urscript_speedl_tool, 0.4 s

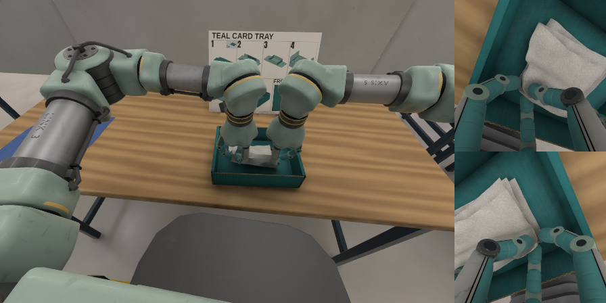R 146 412 342, 0 99 11, 44 9 -89, 9, tips 0 -5 144, 18 11 147, -5 10 144. L 29 412 348, 1 99 11, 56 -9 82, 10, tips 0 5 144, 20 -11 147, -7 -9 144. Base. Head 9 49. Camera 1278, 0 75 66, 100 0 0

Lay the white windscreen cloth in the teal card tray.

speedl(in_tool([-0.012, 0.016, 0.018, 0.11, 0.06, -0.02]), a=5) # right
rq_move(234) # right
set_thumb([0.000, 0.000, 0.000]) # right
set_index([0.000, 0.000, 0.000]) # right
set_middle([0.000, 0.000, 0.000]) # right
speedl(in_tool([-0.011, -0.018, 0.017, -0.09, 0.06, 0.00]), a=5) # left
rq_move(233) # left
set_thumb([0.000, 0.000, 0.000]) # left
set_index([0.000, 0.000, 0.000]) # left
set_middle([0.000, 0.000, 0.000]) # left
set_base([0.000, 0.000, 0.000])
set_head([0.00, 0.00])
